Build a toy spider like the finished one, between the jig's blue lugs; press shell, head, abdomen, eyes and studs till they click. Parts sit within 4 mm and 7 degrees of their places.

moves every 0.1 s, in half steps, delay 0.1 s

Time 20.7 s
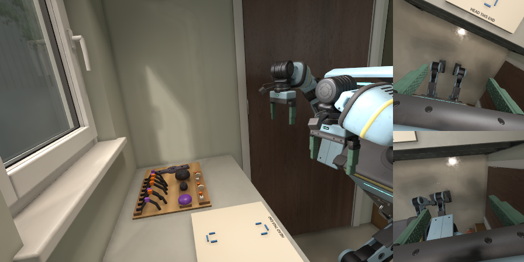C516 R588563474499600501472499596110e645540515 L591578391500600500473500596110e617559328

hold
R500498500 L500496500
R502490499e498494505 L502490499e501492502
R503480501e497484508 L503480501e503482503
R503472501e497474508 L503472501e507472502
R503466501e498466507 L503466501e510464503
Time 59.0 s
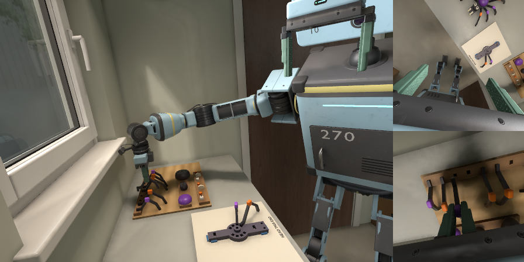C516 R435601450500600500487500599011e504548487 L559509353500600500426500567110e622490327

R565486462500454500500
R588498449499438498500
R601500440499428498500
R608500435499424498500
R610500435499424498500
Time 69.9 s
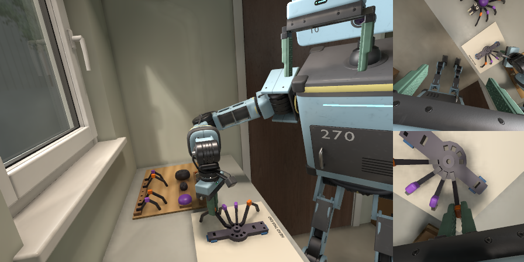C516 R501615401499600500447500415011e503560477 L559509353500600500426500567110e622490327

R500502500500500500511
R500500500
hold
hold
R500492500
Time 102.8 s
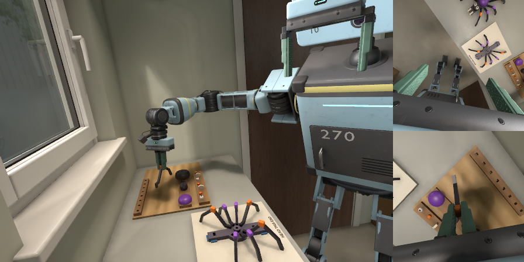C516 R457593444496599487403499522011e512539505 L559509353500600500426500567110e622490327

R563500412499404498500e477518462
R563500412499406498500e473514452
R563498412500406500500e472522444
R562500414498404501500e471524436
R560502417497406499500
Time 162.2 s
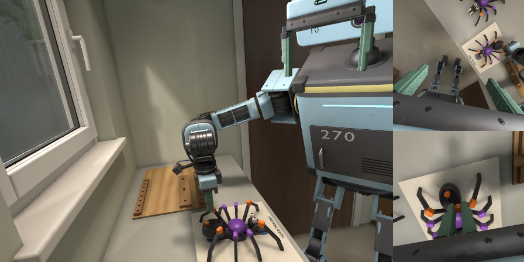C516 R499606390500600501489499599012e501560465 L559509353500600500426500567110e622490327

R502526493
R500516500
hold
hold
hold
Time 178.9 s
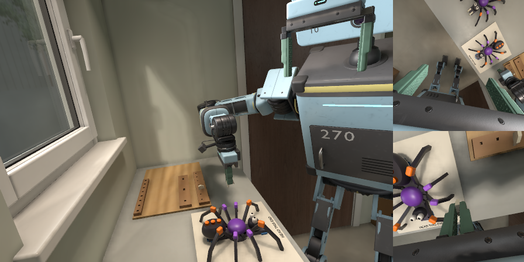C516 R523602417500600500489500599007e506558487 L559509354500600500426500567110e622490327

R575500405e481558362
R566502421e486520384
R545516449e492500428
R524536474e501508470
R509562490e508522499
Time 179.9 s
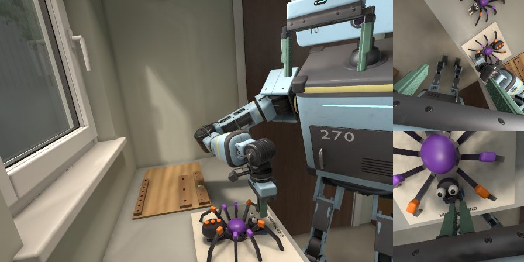C516 R540619395500600500489500599007e505571463 L559509353500600500426500567110e622490327

hold
hold
R500504500
R500510500
R500512500
R500510500
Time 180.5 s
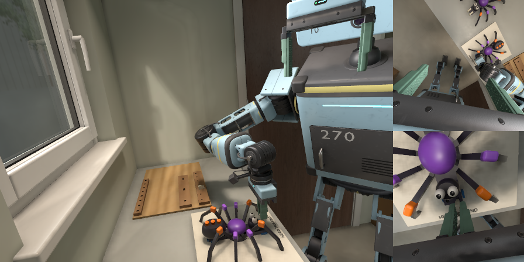C516 R540620395500600500489500599007e505572464 L559509353500600500426500567110e622490327

R502508499
R502510499
R500512500
R500510500
R500508500
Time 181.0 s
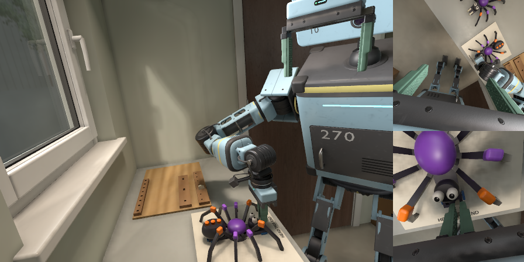C516 R540623395500600500489500599007e506573464 L559509353500600500426500567110e622490327

R500506500
hold
hold
R500500500501500502510
R500498500501500502505
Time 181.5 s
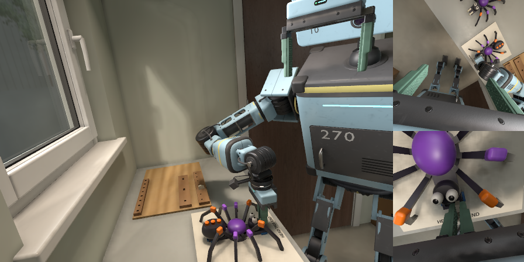C516 R540624395500600500489500599008e506573464 L559509353500600500426500567110e622490327

R500488500
R500472500
R500444500
R498424501
R498434501
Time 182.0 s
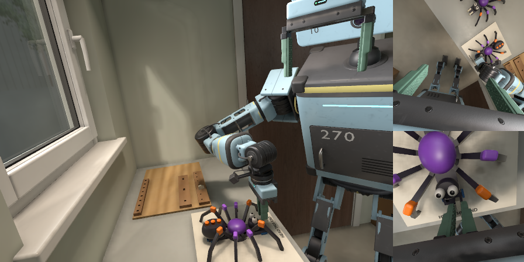C516 R540615395499600500489500599012e504569462 L559509353500600500426500567110e622490327

R496456506e489474500
R482478520
R464494540
R447500563
R431500584499500498503
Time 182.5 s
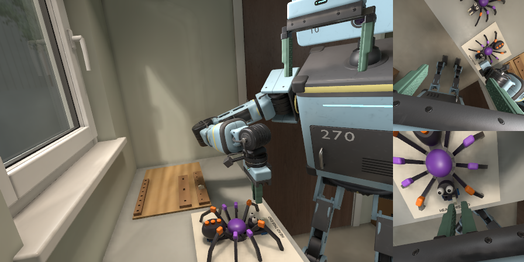C516 R534607402499600500489500599012e503562474 L559509353500600500426500567110e622490327

R423500591
R423502596500500500503
R421502596
R423500596500500500503
R426500597
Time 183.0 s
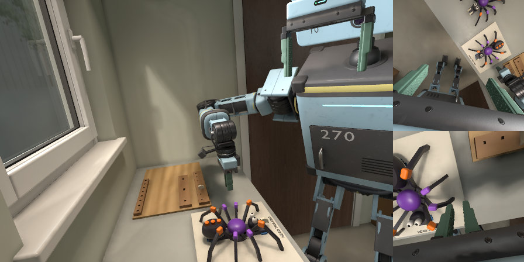C516 R513607427500600500489500599021e513541506 L559509353500600500426500567110e622490327

R424502599
R428508598e549440550
R433520594e539458534
R444542577e522478519
R460560558
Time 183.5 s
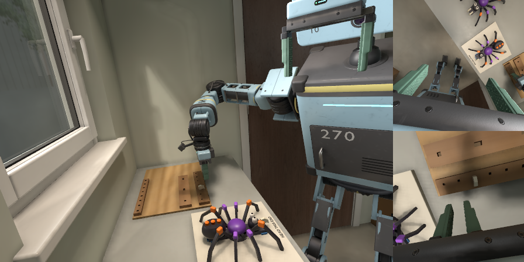C516 R494610454500600500489500599021e524526518 L559509354500600500426500567110e622490327

R479554534
R492532514
R499514503
R500504500
hold
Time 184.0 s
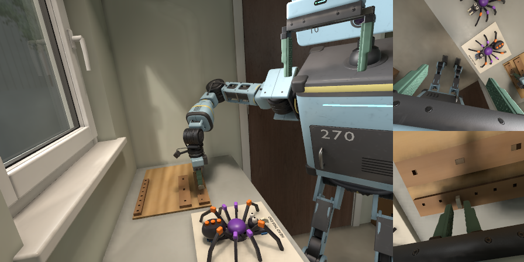C516 R489620460500600500489500599021e523527518 L559509353500600500426500567110e622490327

hold
R500510500
R500520500
R500528500
R497528499
R498518501
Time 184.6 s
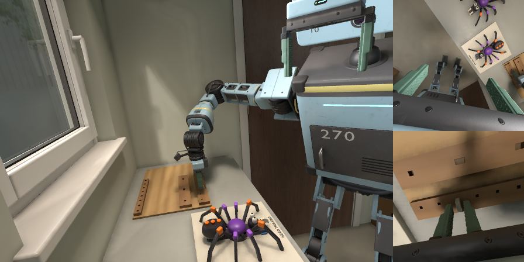C516 R489624460500600500489500599021e522530516 L559509353500600500426500567110e622490327

R500506500500500500479
hold
hold
hold
R500498500
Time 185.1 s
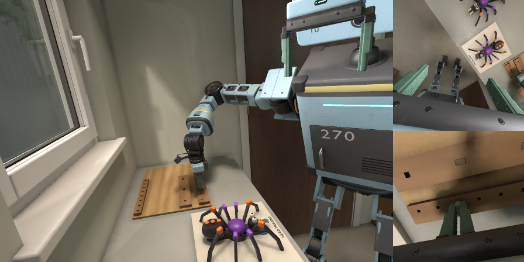C516 R489626460500600500489500599007e521530516 L559509353500600500426500567110e622490327

R500486500
R500470500
R503438497
R506412489
R522408468
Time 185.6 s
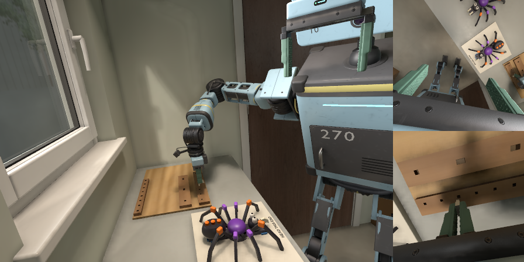C516 R490613459500600500489500599007e525525519 L559509353500600500426500567110e622490327

R541424444
R559454418
R569484401
R574498397
R577500394
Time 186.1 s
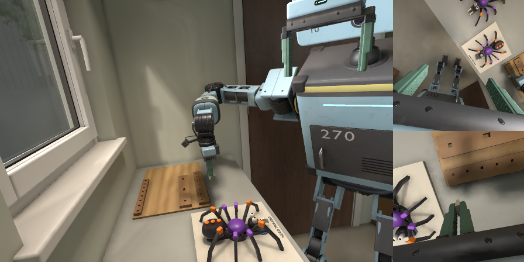C516 R506602437500600500489500599007e517534512 L559509353500600500426500567110e622490327

R577500394
R577500394e443588391
R575500394
R576500396
R575500399
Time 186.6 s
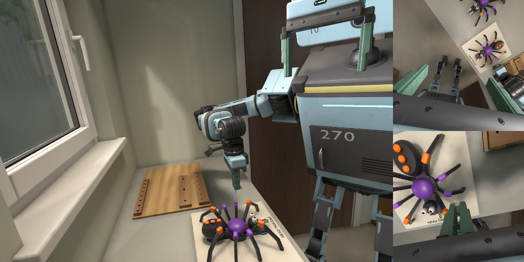C516 R527602408500600500489500599007e503558480 L559509353500600500426500567110e622490327

R571502405e488540363
R555518425e497516396
R538536449e505518436
R520560473e510528477
R507576491
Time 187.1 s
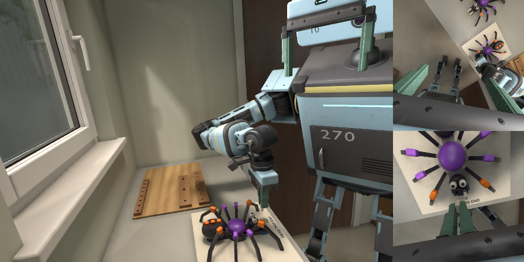C516 R540610390500600500489500599007e503567456 L559509353500600500426500567110e622490327

R500562500
R501536502
R501516502
hold
hold
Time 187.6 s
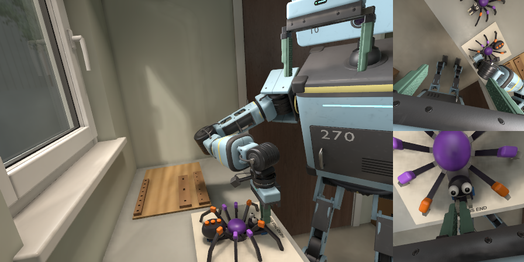C516 R540619390500600500489500599007e505571458 L559509353500600500426500567110e622490327

hold
R500502500
R500506500501500502500
R500510500
R500510500
R500510500
R500510500
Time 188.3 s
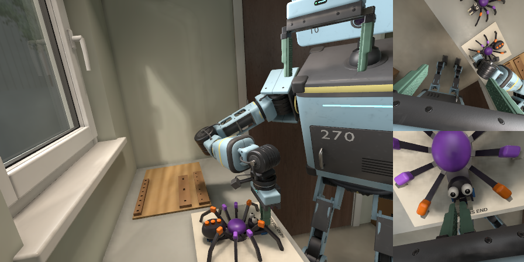C516 R540621390499600500489500599007e505572458 L559509353500600500426500567110e622490327

R500512500
R500510500
R500508500
R500506500
hold
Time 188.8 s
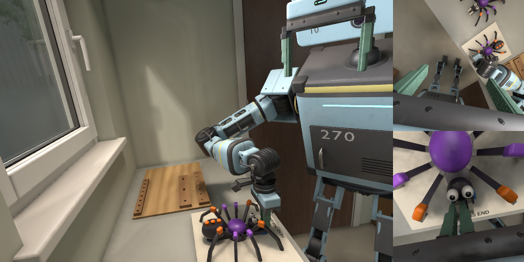C516 R540624390499600500489500599007e506573458 L559509353500600500426500567110e622490327

hold
R500502500500500500510
R500500500500500500505
hold
hold
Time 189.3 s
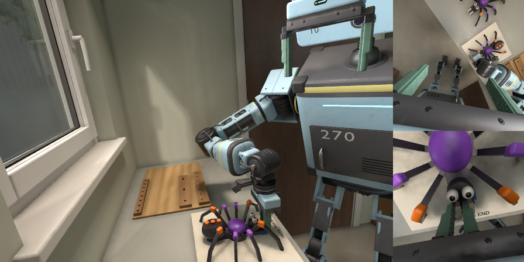C516 R540624390499600500489500599012e506573458 L559509353500600500426500567110e622490327

R500496500
R500486500
R500464500
R499434498
R499412498
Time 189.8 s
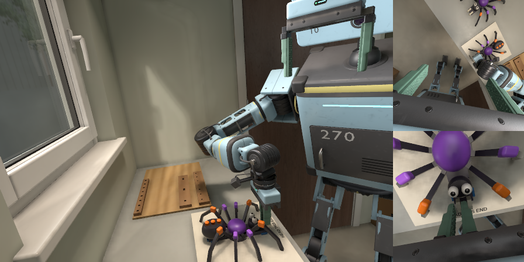C516 R540616390499600500489500599012e504570457 L559509353500600500426500567110e622490327

R500402500e480446480
R494406502e477430485
R480422503e482438498
R465444505502500499521e488452513
R451474506e492470529
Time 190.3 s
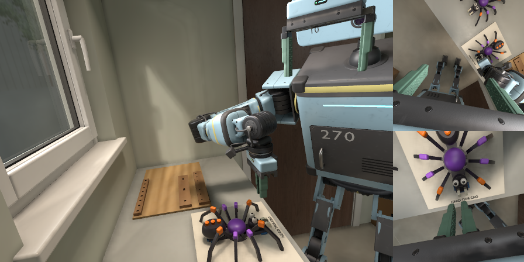C516 R536593390499600500489500599013e499555455 L559509353500600500426500567110e622490327

R448494505499500498540
R465508505499500498540
R484508502500500500528
R496506500
hold
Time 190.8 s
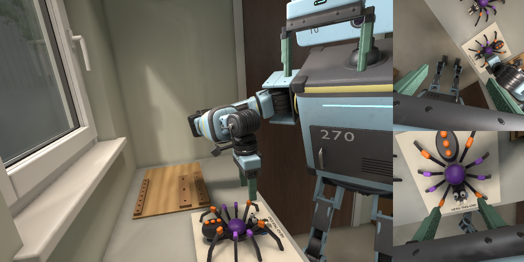C516 R528593391500600500489500599070e499553461 L559509353500600500426500567110e622490327

hold
hold
hold
hold
hold
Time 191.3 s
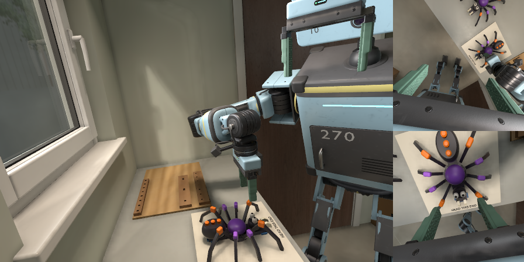C516 R528593391500600500489500599070e499553461 L559509353500600500426500567110e622490327

hold
hold
hold
hold
hold
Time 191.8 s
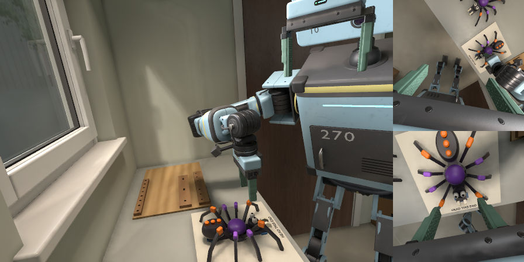C516 R528593391500600500489500599070e499553461 L559509353500600500426500567110e622490327

done
